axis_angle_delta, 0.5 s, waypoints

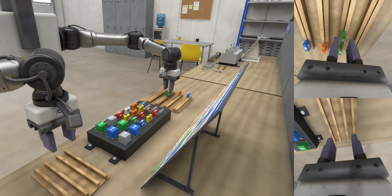R 564 -198 134, 0 0 -100, 0 -100 0, 40. L 536 447 69, 0 0 -100, -100 0 0, 22. Base. Camera 928 -386 409, -49 77 -41, 84 55 3

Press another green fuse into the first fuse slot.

right position: 0.0 0.0 0.0
left position: 0.0 -0.1 -2.5; rotation: 0.53 -0.82 0.19 0.1
base: 0.0 0.0 0.0
